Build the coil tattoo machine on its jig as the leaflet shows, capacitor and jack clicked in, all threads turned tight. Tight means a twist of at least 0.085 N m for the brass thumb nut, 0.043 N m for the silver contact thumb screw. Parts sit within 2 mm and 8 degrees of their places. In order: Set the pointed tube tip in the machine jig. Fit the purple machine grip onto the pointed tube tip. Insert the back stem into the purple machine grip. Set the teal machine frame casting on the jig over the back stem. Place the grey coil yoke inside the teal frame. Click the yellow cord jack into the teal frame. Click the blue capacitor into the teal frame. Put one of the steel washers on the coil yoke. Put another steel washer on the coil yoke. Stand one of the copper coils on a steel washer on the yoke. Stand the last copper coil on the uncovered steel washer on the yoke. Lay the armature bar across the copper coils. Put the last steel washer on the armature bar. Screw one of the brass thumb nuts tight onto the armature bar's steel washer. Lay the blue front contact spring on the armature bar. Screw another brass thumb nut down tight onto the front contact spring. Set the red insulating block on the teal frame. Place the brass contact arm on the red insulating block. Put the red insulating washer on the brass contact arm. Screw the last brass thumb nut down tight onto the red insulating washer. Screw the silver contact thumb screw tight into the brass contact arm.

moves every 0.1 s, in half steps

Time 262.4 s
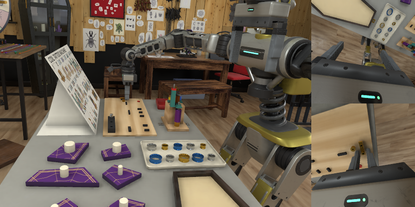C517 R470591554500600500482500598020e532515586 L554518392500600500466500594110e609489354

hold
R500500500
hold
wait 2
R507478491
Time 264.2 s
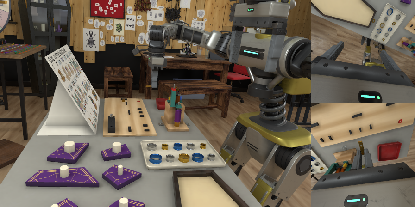C517 R504562510500600501484499599009e527505580 L554518392500600500466500594110e609489354

R558458423e465460450
R558458421498502498500
R558458421
R558458423500502500500
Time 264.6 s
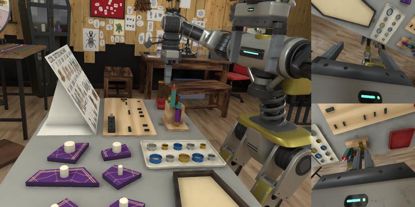C517 R517552493500600500485500599009e519496567 L554518392500600500466500594110e609490354

R556460426
R546468437e483458434
R534480451e489468451
R520498471
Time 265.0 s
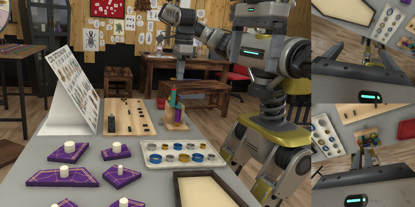C517 R526547481500600501485499599009e514488553 L554518392500600500466500594110e609489354

R508510487
R502512498
R500508502
hold
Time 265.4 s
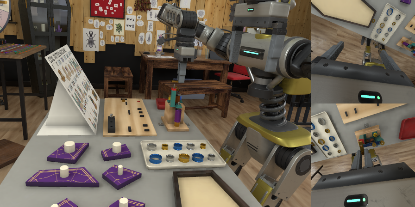C517 R527549480500600500485500599009e514488551 L554518392500600500466500594110e609489354

R500502500
hold
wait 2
R500504500
R500510500
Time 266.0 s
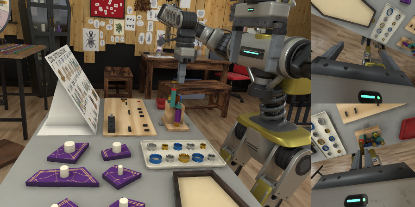C517 R527550480500600500485500599009e513488551 L554518392500600500466500594110e609489354

R500512500
R502512500
R502512500
R500512500500502500500
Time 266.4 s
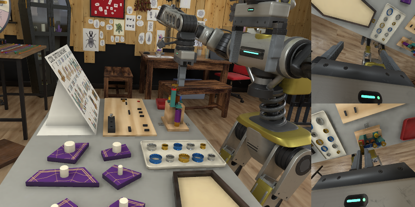C517 R527552480500600500485500599009e513489550 L554518392500600500466500594110e609489354

R500512500
R500510502
R500510500
R500510500
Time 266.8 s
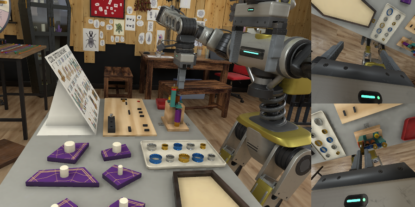C517 R527555480500600500486500599009e512491550 L554518392500600500466500594110e609489354

R500508500
hold
hold
R500500500500500498510
R500500500500500498505
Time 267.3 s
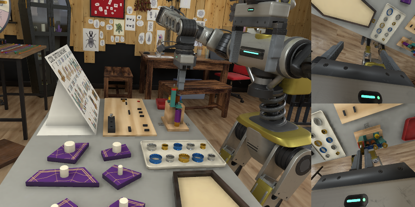C517 R527555480500600500486500599009e512491550 L554518392500600500466500594110e609489354

hold
hold
hold
hold
R500482500
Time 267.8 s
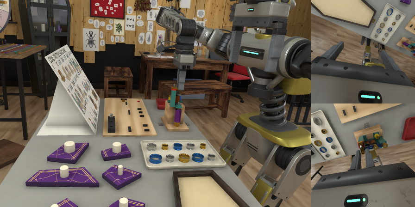C517 R527555480501600500486500599014e512491550 L554518392500600500466500594110e609489354

R498462502
R488456518
R479466537500498502509e521494548
R468496559e525514565
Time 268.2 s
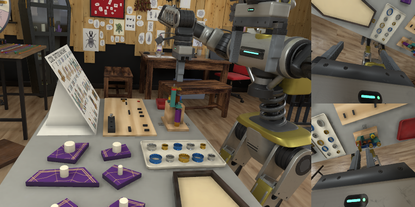C517 R525548483500600500486500599017e515489556 L554518392500600500466500594110e609489354

R458528572e527536577
R453546581e531550580
R453548581e537550576
R455546581500498500500e542550567
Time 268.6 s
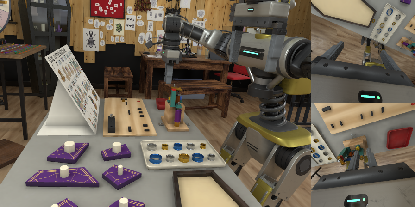C517 R516554498500600500485500599023e522499573 L554518392500600500466500594110e609489354

R455544581e547544564
R453546581
R453546581
R455546581
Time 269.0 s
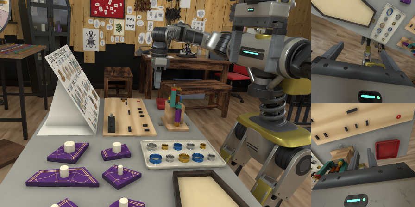C517 R504565518500600499484501599023e532508585 L554518392500600500466500594110e609490354

R454544579
R452544579
R453546581500498500500
R455546581
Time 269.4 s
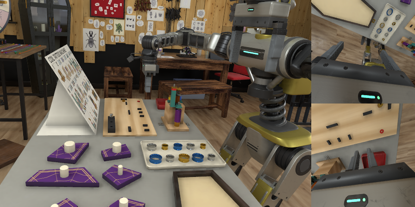C517 R494575536501600499484501599023e540514591 L554518392500600500466500594110e609490354

R456544577
R462538564502500502500
R472530546
R483524527
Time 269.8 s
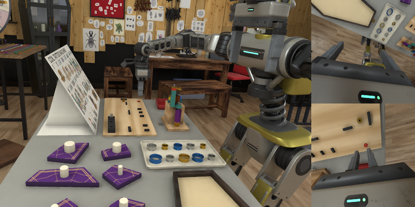C517 R486584549501600500483500599023e543516593 L554518392500600500466500594110e609490354

R493518511
R498512502
R500508500
hold
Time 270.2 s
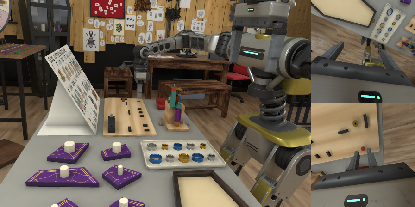C517 R485586551500600500483500599023e542516593 L554518392500600500466500594110e609490354

hold
R500500498
hold
R500502500
R500512500500498500500
R500524500
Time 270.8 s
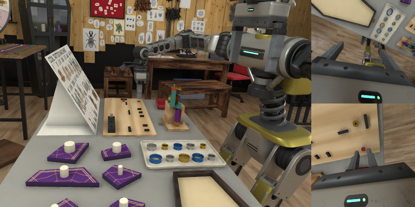C517 R485588551500600500483500599023e542516592 L554518392500600500466500594110e609490354

R500526500
R500522500
hold
R500504500
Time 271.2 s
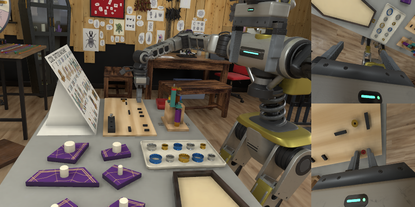C517 R486592551500600500483500598023e541517592 L554518392500600500466500594110e609490354

hold
R500500500500500500477
hold
hold
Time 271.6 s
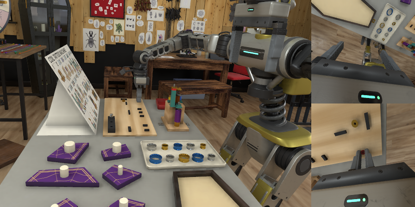C517 R485592551500600500483500598012e541517592 L554518392500600500466500594110e609490354

hold
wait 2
R505478491
R511456478
R522448453
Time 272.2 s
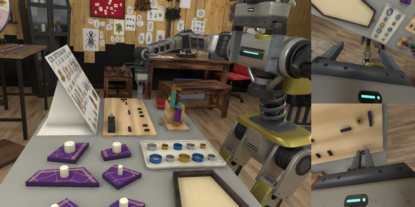C517 R487588549500600500483500598012e542516592 L554518392500600500466500594110e609490354

R535450429500502500500e489486491
R541450416e480480485
R541450416e471480482
R541450416e466476476
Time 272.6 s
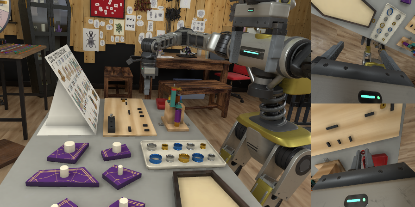C517 R496575530499600500484499599012e538513590 L554518392500600500466500594110e609489354

R541450416
R541450416
R541450416498502498500
R541450416
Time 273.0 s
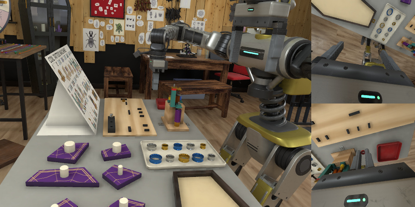C517 R504566514500600500484500599012e528506582 L554518392500600500466500594110e609490354

R541452416
R541452416
R541450416500502500500e460450429
R541450418e465448424
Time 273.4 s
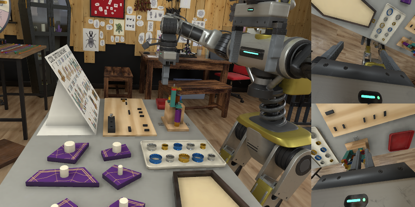C517 R514554493499600500485500599012e519497568 L554518392500600500466500594110e609490354

R539452420e471454423
R533462431e479464432
R525476446e487474447
R514496470
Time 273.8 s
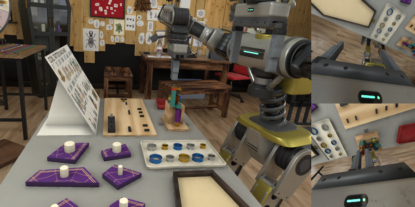C517 R521547480500600500485500599012e514489553 L554518392500600500466500594110e609489354

R504510487
R502512498
R500510500
hold
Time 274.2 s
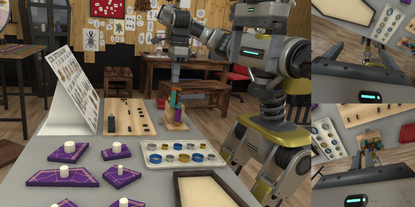C517 R521549479500600500485500599012e513489551 L554518392500600500466500594110e609490354

hold
hold
R500502500
R500506500
R500510500
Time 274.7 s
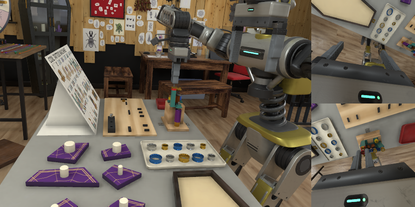C517 R521550479500600500485500599012e513490551 L554518392500600500466500594110e609490354

R500512500
R500512500
R500512500
R500512500
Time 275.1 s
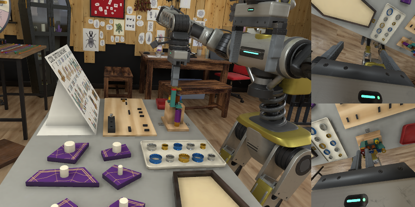C517 R521552479500600500485500599012e512491551 L554518392500600500466500594110e609490354

R500512500
hold
hold
hold
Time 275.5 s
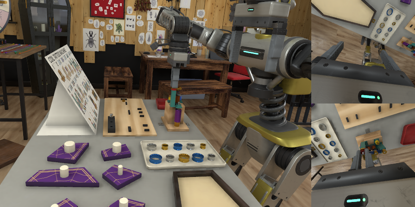C517 R521554479500600500485500599012e512491551 L554518392500600500466500594110e609490354

R500500500500500498510
R500500500500500498506
hold
hold
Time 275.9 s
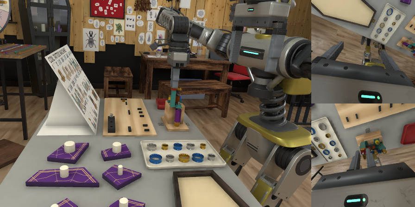C517 R521554479501600500485500599018e512492551 L554518392500600500466500594110e609490354

hold
hold
R500480500
R497462505
R481466527
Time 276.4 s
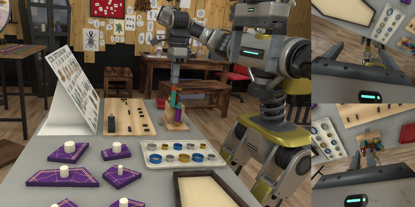C517 R521550479501600500485500599018e513490552 L554518392500600500466500594110e609490354

R460486550e519508552
R448512566e523522563
R443532572e523536565
R442542575e525542563
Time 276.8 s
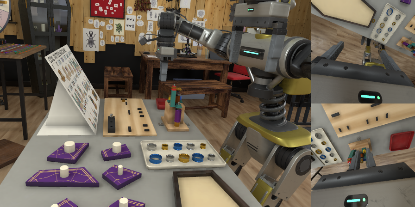C517 R509552494501600499485501599018e517495565 L554518392500600500466500594110e609489354

R442542577500498502500e528540557
R442542577e529538550
R442542575e528534543
R442542575e527528537
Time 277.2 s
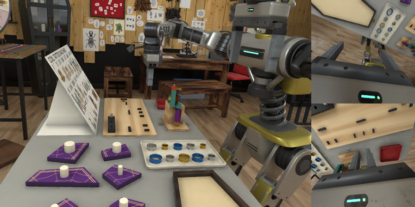C517 R496561511500600499484501599018e524503576 L554518392500600500466500594110e609489354

R442542575e524524529
R442542575
R442542577502498500500
R442542575
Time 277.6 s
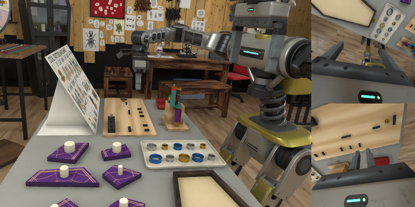C517 R483570527501600500484500599018e529508582 L554518392500600500466500594110e609490354

R442542575
R442542575500500502500
R443540570
R454536559
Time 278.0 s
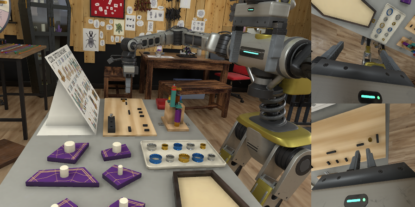C517 R471579543501600500484500599018e530512583 L554518392500600500466500594110e609490354

R466530543
R479522525
R491518509
R498512502
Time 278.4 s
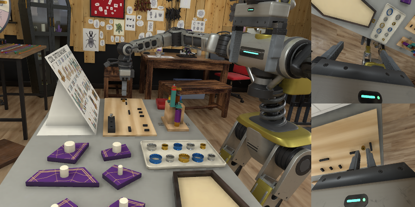C517 R467584547500600500483500599018e528513582 L554518392500600500466500594110e609490354

R500508500
R500504500
Re500490498
hold
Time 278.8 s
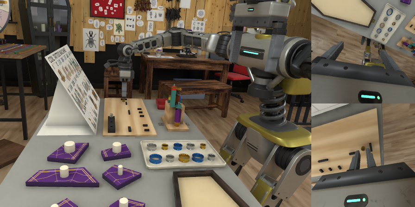C517 R467585548500600500484500599018e528513582 L554518392500600500466500594110e609489354

hold
hold
R500514500500498500500
R500528500
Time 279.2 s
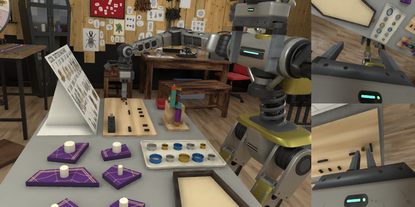C517 R467587547500600500483500598018e528513582 L554518392500600500466500594110e609489354

R500530500
R500526500
R500516500
hold
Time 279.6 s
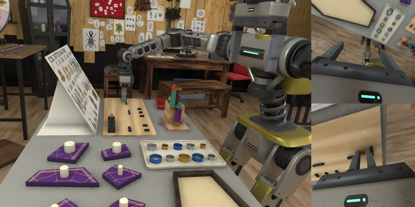C517 R467592547500600500483500598018e527514581 L554518392500600500466500594110e609489354

hold
R500498500500500500482
hold
R500500500
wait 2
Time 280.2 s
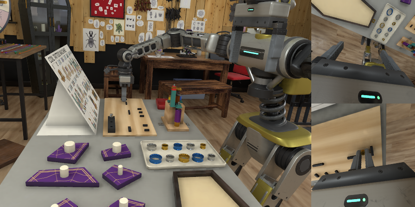C517 R467592547500600500483500598012e527514581 L554518392500600500466500594110e609489354

hold
R507478493500498500500
R516458482500494500500
R530450457500490500500
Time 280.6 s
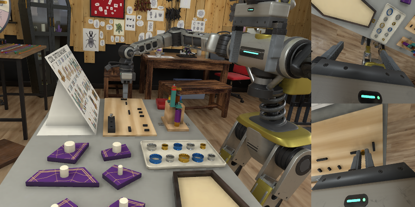C517 R470586545500600500480500598012e528513582 L554518392500600500466500594110e609489354

R546452437500486500500
R558452425500484498500
R562452423500486498500
R562450421500486500500
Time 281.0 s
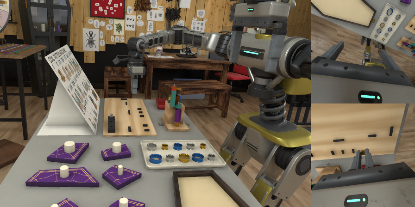C517 R482575529500600500469500595012e529511583 L554518392500600500466500594110e609489354

R561450419500484500500
R561450419500484498500e478470475
R564452421500484498500
R562450421500484498500
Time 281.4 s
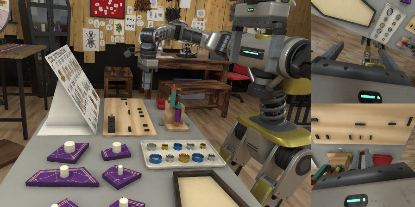C517 R494566513500600501459499591012e525505578 L554518392500600500466500594110e609490354

R561450419498484498500
R561450419500484498500
R562450421500484500500
R562452421500484500500e471454435
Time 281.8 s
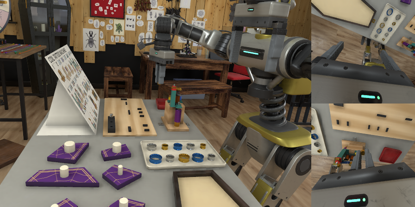C517 R507555496500600501449499586012e518498567 L554518392500600500466500594110e609490354

R562452423500486498500e474454431
R555458430498486498500e481460434
R543470444498488500500
R526490466500492500500
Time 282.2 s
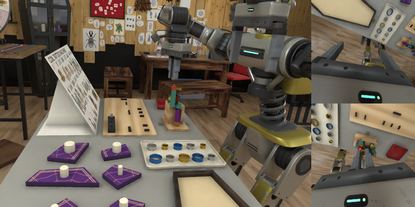C517 R520546480500600500439499580012e514490553 L554518392500600500466500594110e609489354

R512508484500494498500
R503514494
R500510498
R500506500
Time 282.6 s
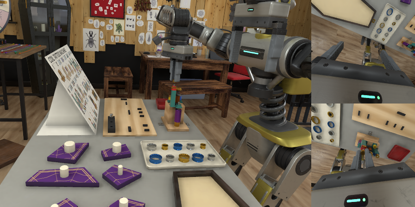C517 R521548479501600500438500578012e513490551 L554518392500600500466500594110e609489354

hold
hold
hold
R500502502
R500506502
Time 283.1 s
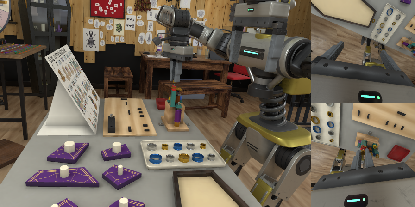C517 R521548479501600500438500578012e513490551 L554518392500600500466500594110e609489354

R500510502
R498512500
R498512500
R500512500
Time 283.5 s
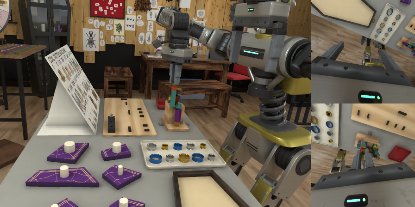C517 R521551479501600500438500578012e512491551 L554518392500600500466500594110e609489354

R500508500
R500504500500500502500
hold
hold
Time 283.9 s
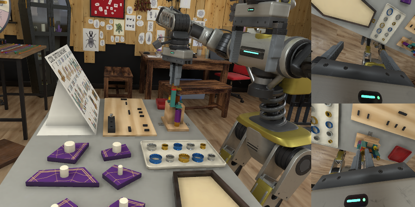C517 R521551479500600500438500578012e512492551 L554518392500600500466500594110e609489354

R500502500500544500500e504490501
R500502500500588500500
R500502500500606500500
R500502500500608500500e508480499
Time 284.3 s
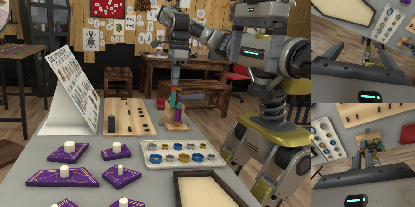C517 R521552479500600500494500600012e513489551 L554518392500600500466500594110e609490354

R500502500500606500500
R500502500500606500500
R500502500500606500500e510476497
R500502500500606500500
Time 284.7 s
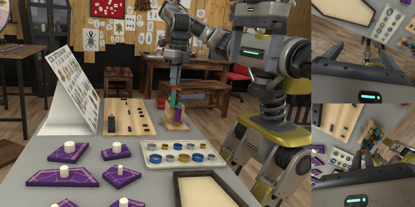C517 R521552479500600500567500574012e515485550 L554518392500600500466500594110e609489354

R500502500500606500500
R498502500500608500500
R500502500500608500500e512476496
R500502500500606500500
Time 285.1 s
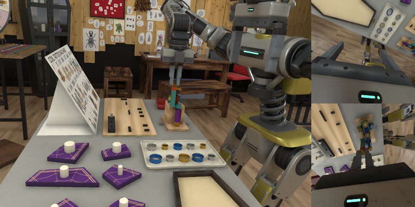C517 R521552479500600500600500504012e517480550 L554518392500600500466500594110e609489354

R500502500500606500500
R500502500500606500500e515474494
R500502500500606500500
R500502500500606500500
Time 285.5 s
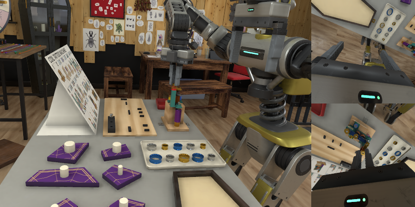C517 R521552479500600500573500432012e520475548 L554518392500600500466500594110e609490354

R500502500500606500500e517472490
R500502500500606500500
R500502500500606500500
R500502500500606498500
